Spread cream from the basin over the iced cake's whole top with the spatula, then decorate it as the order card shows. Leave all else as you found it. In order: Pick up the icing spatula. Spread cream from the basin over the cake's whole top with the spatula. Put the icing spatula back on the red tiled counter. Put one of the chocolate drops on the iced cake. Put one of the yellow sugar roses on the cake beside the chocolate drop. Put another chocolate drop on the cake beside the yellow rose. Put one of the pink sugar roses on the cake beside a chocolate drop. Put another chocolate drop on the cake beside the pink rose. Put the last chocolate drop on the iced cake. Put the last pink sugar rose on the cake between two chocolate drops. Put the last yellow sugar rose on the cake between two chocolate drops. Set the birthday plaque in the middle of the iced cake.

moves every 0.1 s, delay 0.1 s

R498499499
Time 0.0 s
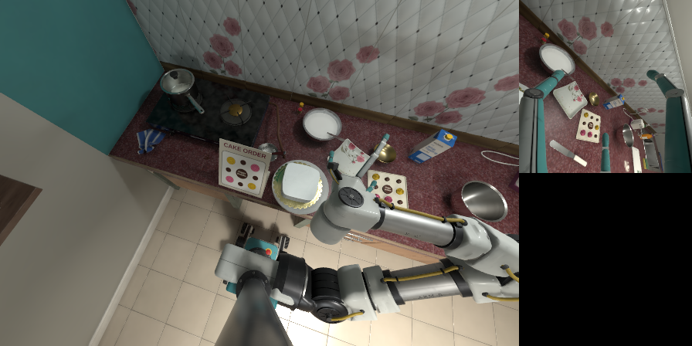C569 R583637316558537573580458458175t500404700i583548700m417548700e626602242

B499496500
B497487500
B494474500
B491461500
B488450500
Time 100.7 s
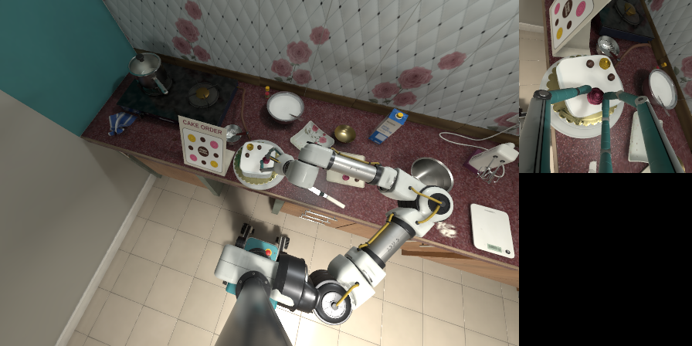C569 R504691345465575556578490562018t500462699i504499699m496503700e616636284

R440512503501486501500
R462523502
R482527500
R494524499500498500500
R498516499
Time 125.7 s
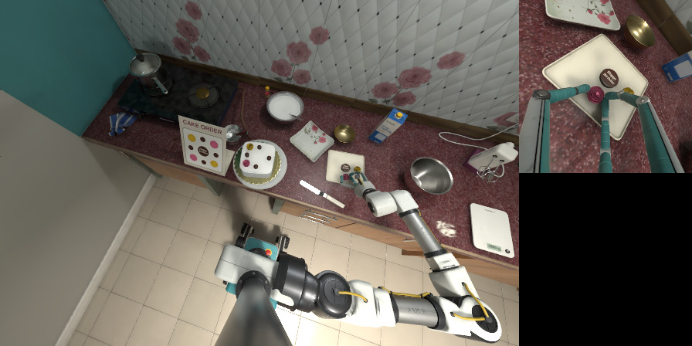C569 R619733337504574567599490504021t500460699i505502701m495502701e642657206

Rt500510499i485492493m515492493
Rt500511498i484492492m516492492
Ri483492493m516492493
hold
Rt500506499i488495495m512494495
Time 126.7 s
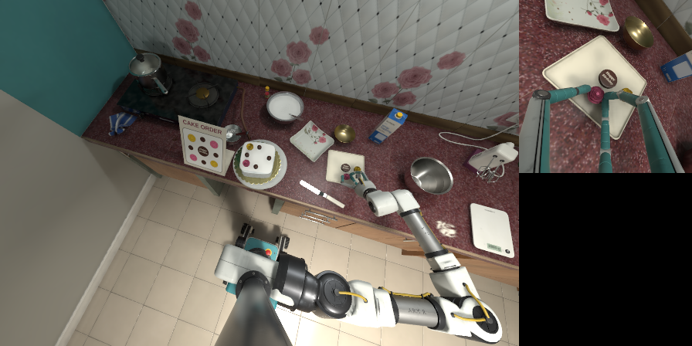C569 R619729337504574567599490504019t500461699i504500700m496502700e641656205

R467449508500493500500
R450451513500490500500e503493520
R437455517500487500500
R430458519500485500500
R427460519500485500500
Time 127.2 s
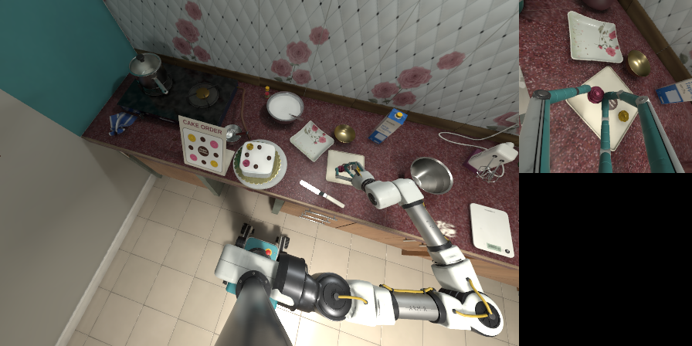C569 R600711343495574567598490518019t500461699i504500700m496502700e642654215

R425462520500484500500
R424464520500484500500e497493555
R422468521500483500500e494490558
R421472521500483500500e490491561
R420477522500483500500e486493563
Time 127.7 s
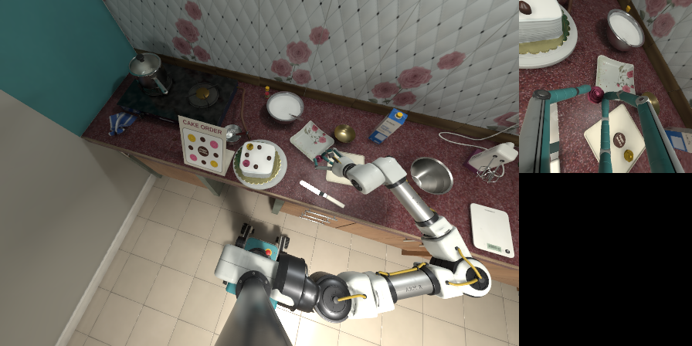C569 R568697351480574564591490540019t500461699i504500700m496502700e641651239

R419482522500483500500e481495565
R419486522501483500500e477496564
R418489522501483501500e471496564
R417492522501483501500e467498563
R422498521501484501500
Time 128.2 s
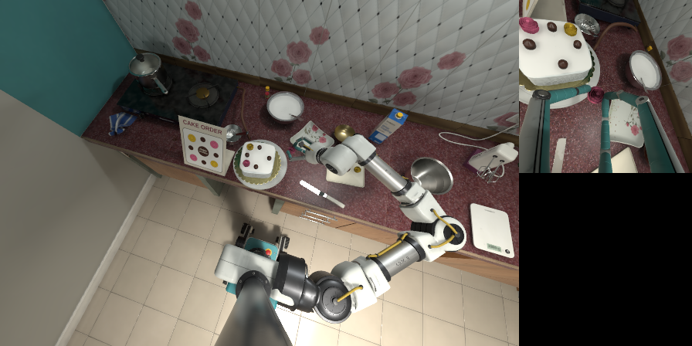C569 R535692359465574557579490560019t500461699i504500700m496502700e631648266

R431505518501486500500
R449514513500489500500
R469523507
R486526503
R495523500
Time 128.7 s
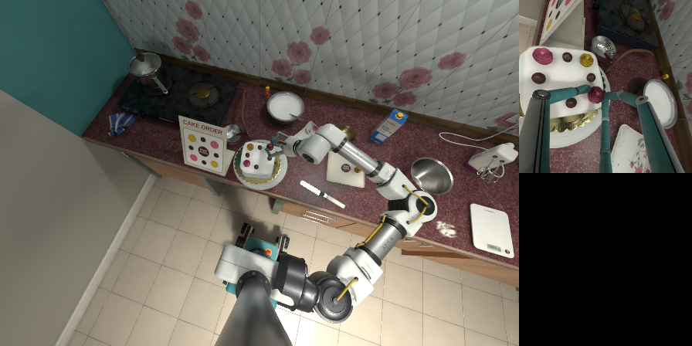C569 R516698364458575552570491571019t500461699i504500700m496502700e621652280

R498515499
R499507499
hold
hold
hold
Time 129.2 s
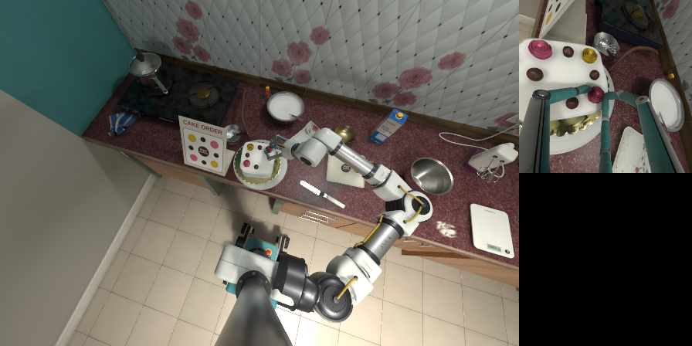C569 R515702364457574552570491571019t500461699i504500700m496502700e621654280

hold
Rt500492501i502504500m497502500
Rt500491501
Rt500491501i503504500m497503500
Rt500494500
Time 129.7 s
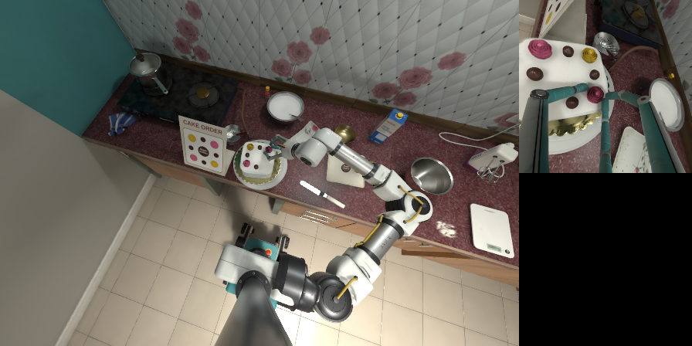C569 R515702364457574552570491571029t500452700i506504700m493504700e621654280

Rt500498500
hold
Rt500501500
hold
hold
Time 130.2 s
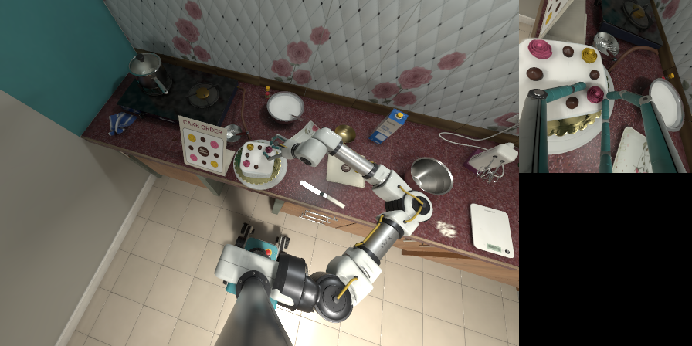C569 R515702364457574552570491571032t500450700i508505700m493505700e621654280

hold
R498487499
R501476499
R516468497500501500500
R535470495500503500500
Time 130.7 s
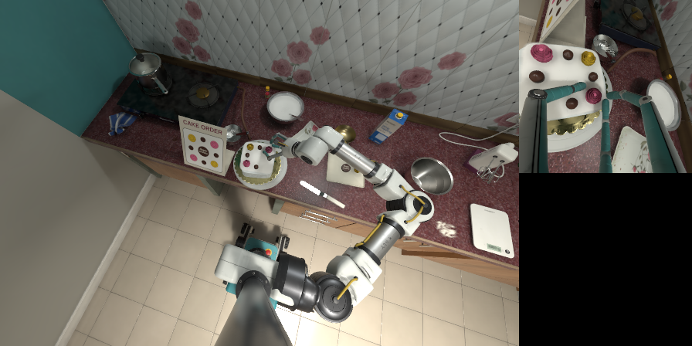C569 R517696364457574552570491571032t500450700i508505700m493505700e622652279

R558481491500505500500
R573493489500506500500e536502443
R582503488500506500500
R585508487500506500500
R585512487500506500500
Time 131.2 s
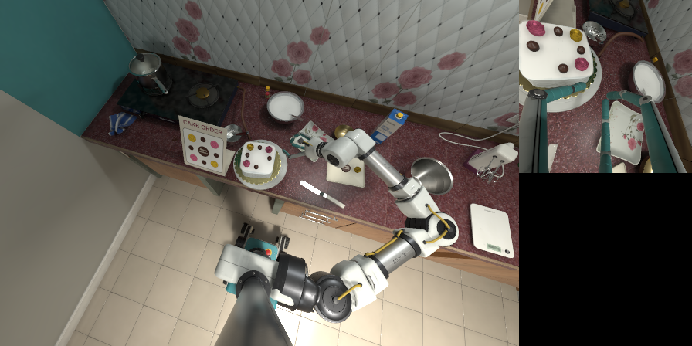C569 R546693361461574555575491565032t500450700i508505700m493505700e635653258

R584516488500506499500
R583520488500506499500
R583523488500507499500
R582527488500507499500e510507445
R581529488500507500500e507505450
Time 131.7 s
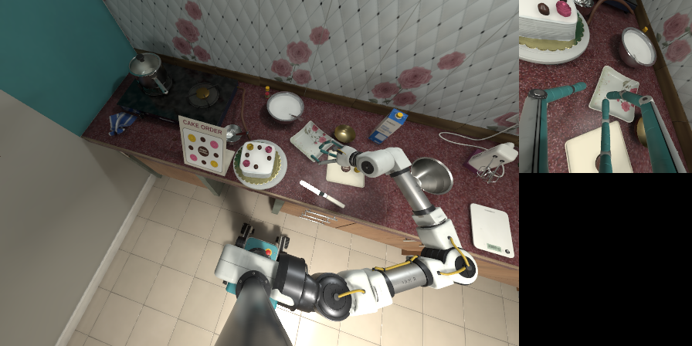C569 R580702357467574558581490558032t500450700i508505700m493505700e641657234

R580531489500506500500
R580533489500506500500
R580534489500506499500
R579534488500507499500
R574532489500506499500
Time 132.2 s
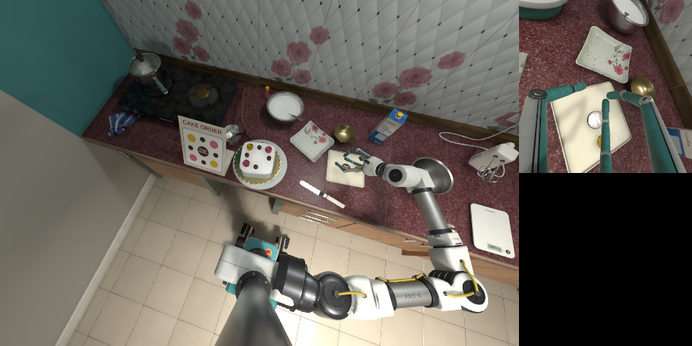C569 R613715353471574561585491552032t500450700i508505700m493505700e642659220

R567528490500506499500
R553522492
R537515494500503499500
R521508496500502500500
R510503498
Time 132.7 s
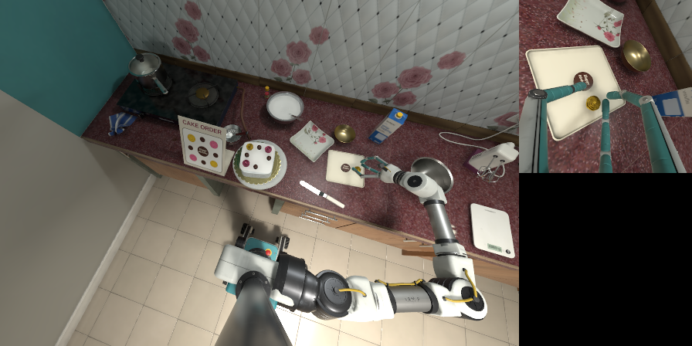C569 R634724350475574562588491547032t500450700i508505700m493505700e642662216

hold
hold
R499499500
hold
hold
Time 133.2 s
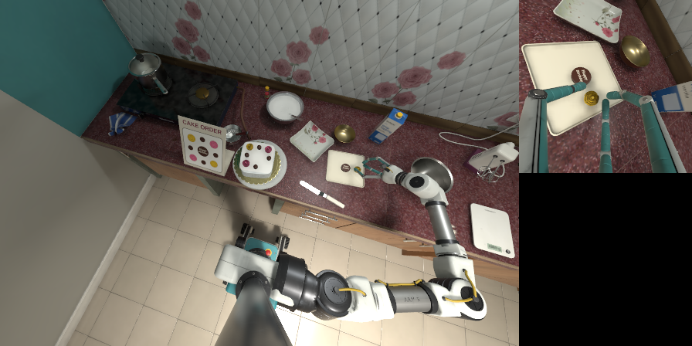C569 R636725350475574562588491546032t500450700i508505700m493505700e642662216

hold
R499509499t500505500i495497500m505497500
R500519499
R500524499t500505500
R500520499501500499500t500505500
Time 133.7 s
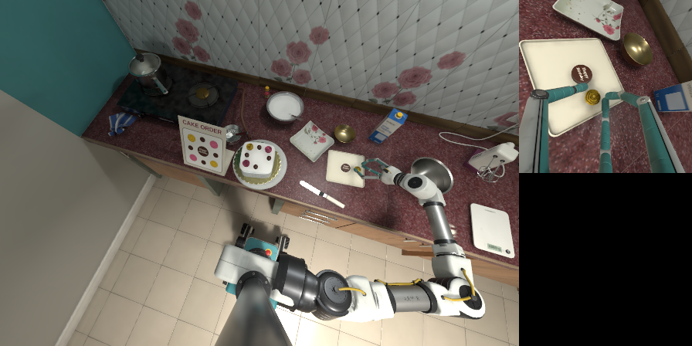C569 R636730350475574562588491546025t500455700i505502700m495502701e642663217

R499512499t500505500i497499499m503499499
R499505499t500505500
Rt500501499i496499498m504498498
Rt500505499i491496496m509495496
Rt500509498i486493493m514492493
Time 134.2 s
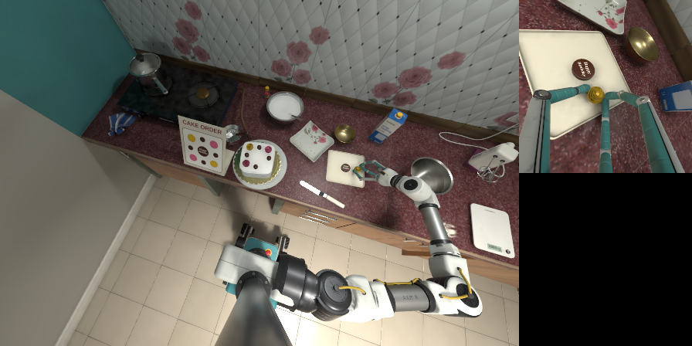C569 R636733350476574563588490546021t500459699i505502700m496502700e642664217

Rt500512499i484492493m516491493
Rt500511498
hold
hold
R499487500t500506499i488495496m512494495
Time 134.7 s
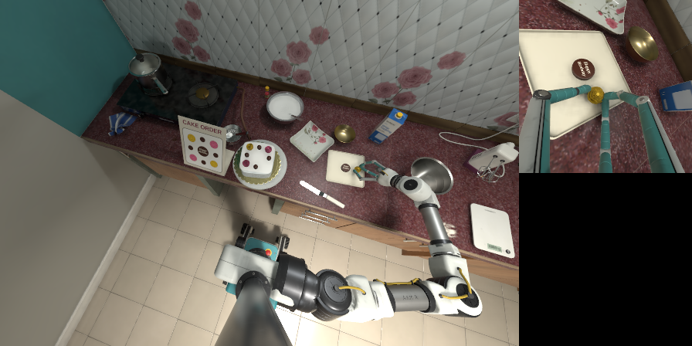C569 R636733350476574563588490546019t500461699i504501699m496502700e642664217

R497474500e501490500
R487459499e501487496
R473451498500499500500e501485495
R452452497499498500500
R436456496499497500500
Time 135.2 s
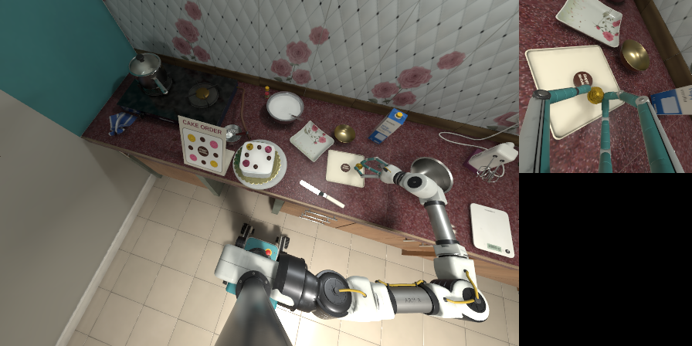C569 R629720350475574563588490547019t500461699i504501700m496502700e642660215

R425460495499496500500
R421462494500495500500
R419463494500495500500
R418465494500495500500
R417467495500495500500
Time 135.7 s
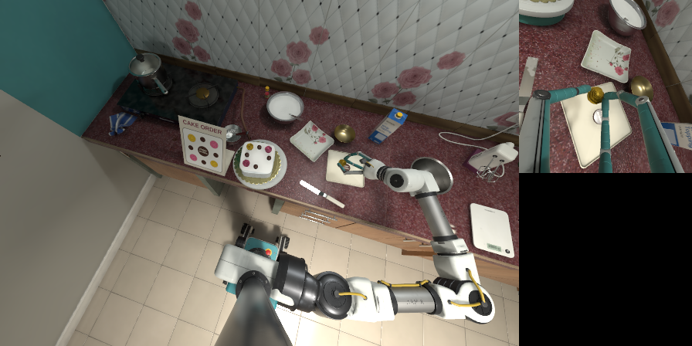C569 R598705348472574561585490552019t500461699i504501700m496502700e642657218

R416470495500495500500e500493529
R416474494500495501500e498492535
R415478494500495501500
R414482494499495501500
R413485494500495500500
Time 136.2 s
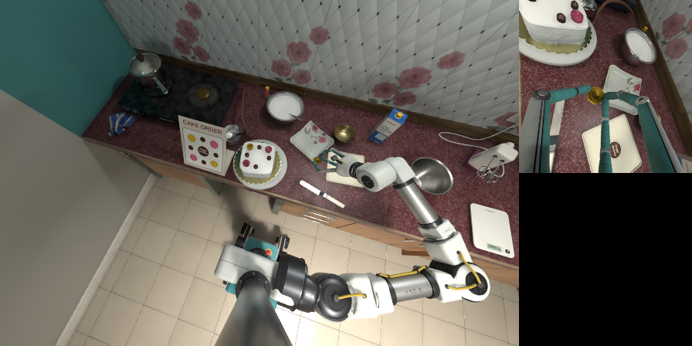C569 R564695346468574559582490557019t500461699i504501700m496502700e641654234

R412489494500495500500
R412492493500495500500e479488565
R412494494500495500500
R414496494500496500500
R421501494500496500500
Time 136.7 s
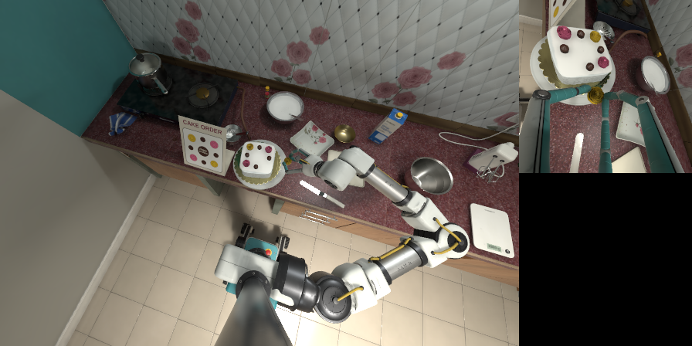C569 R529692343464574556578490562019t500461699i504501700m496502700e633649263

R433508495500497500500
R455519495
R475526496
R491526497
R497519499
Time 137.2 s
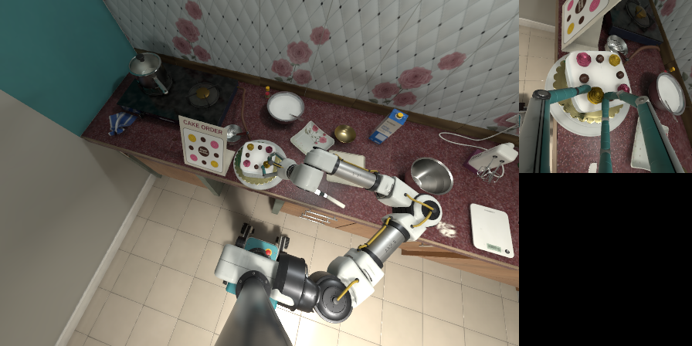C569 R512699341463575555576490564019t500461699i504501700m496502700e624651277

R499512499
hold
hold
hold
hold
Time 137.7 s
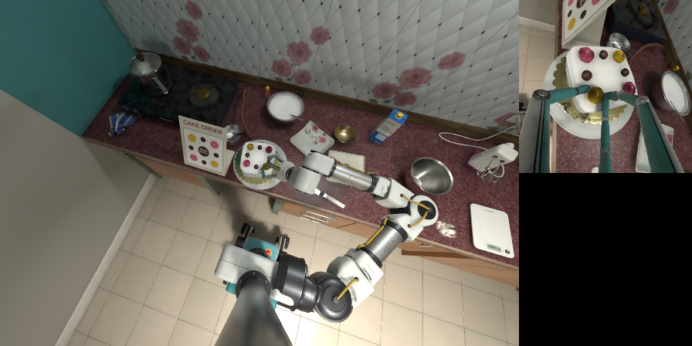C569 R512702341462574555576490564019t500461699i504501700m496502700e624653277

hold
Rt500492500i502503499m497502499
Rt500491501
Rt500491501i503503500
Rt500496500
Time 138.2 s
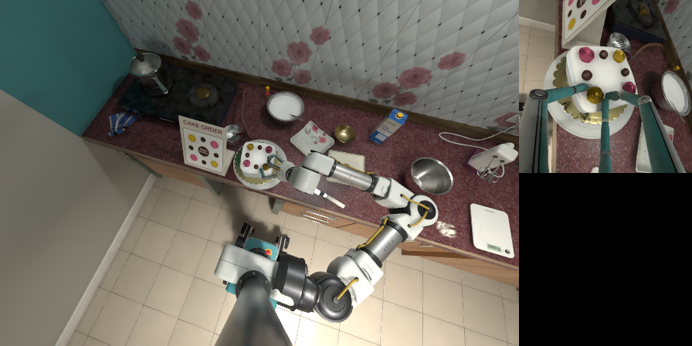C569 R512702341462574555576490564029t500452700i506503699m493504699e624653277

Rt500501500i501501501
hold
hold
hold
hold
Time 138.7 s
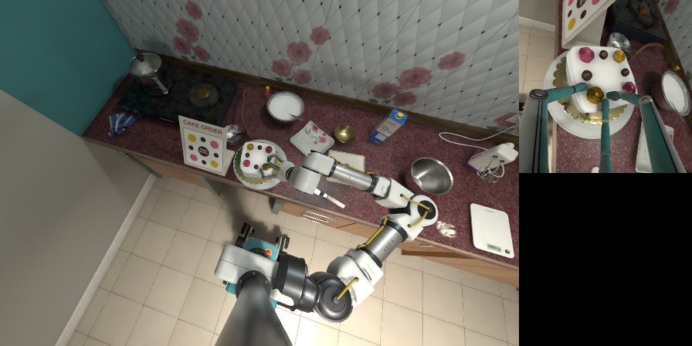C569 R512702341462574555576490564030t500453699i507504700m493504699e624653277

R498487500t500514500i522512500m478513501
R501475500t500508500i526515500m473516501e502485496
R515467502497503499500t500505500i523514499m477514500
R534468503493506498500
R556479506489510497500
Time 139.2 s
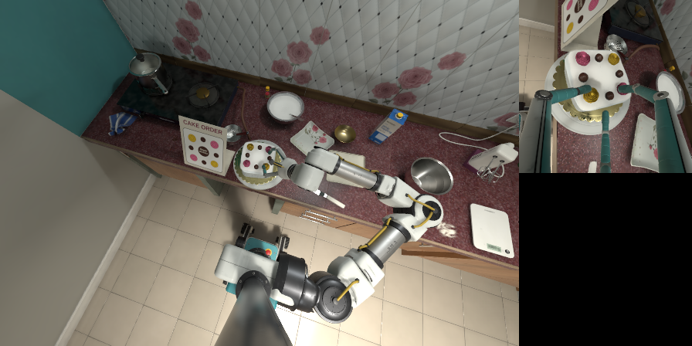C569 R516694342465576554577491563064t500461700i533519699m467519700e626648275

R571492507486513496500
R580503508484515496500
R583510509483516495500e519500466
R583516509482516495500e515500471
R582521509483516495500
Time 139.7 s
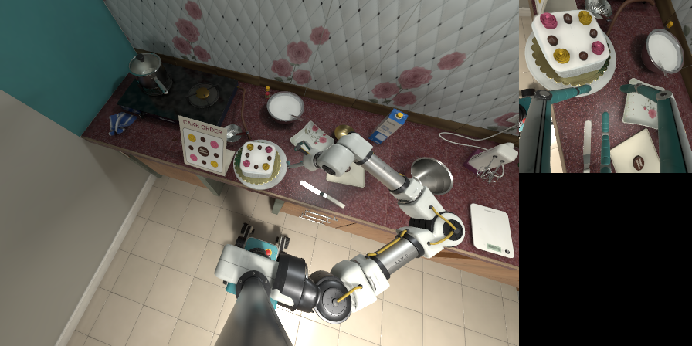C569 R549695345479588542588499547066t500461700i534520699m466520700e633646262

R581525509483515495500
R580530509483515495500
R578533509484515495500
R577536509484515495500
R577537508485515495500
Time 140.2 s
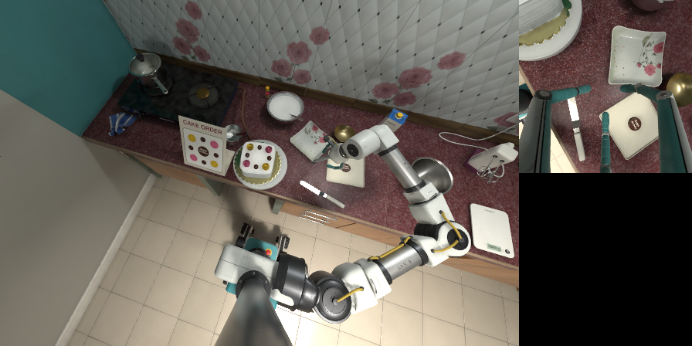C569 R582709348491597523596503527066t500461700i534520699m466520700e635650257

R576538508485514495500
R572536508486513495500
R564533507487512495500e494505514
R550526505490510496500
R535517504493507497500
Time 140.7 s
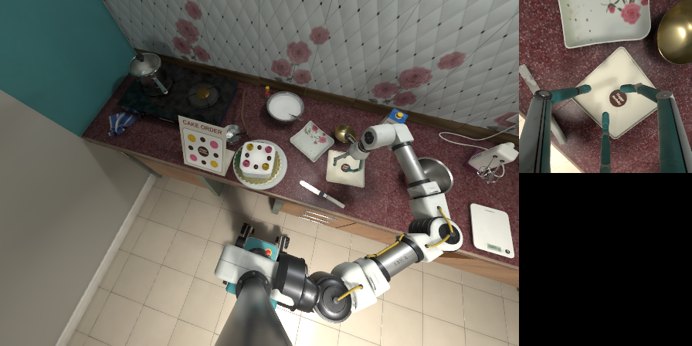C569 R611723350499600504600501509066t500461700i534520699m466520700e633652260

R520509502496504498500
R510504501
hold
hold
R499499499
